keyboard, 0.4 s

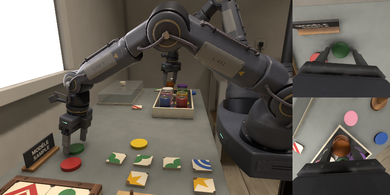R 129 261 1153, -9 99 13, 83 0 56, 59. L -252 339 608, -21 97 7, 33 0 95, 77. Base. Camera 366, -1 29 96, 100 3 0

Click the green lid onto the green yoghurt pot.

R> a2 f7 w3 k4 l3 x4 L> f9 x22
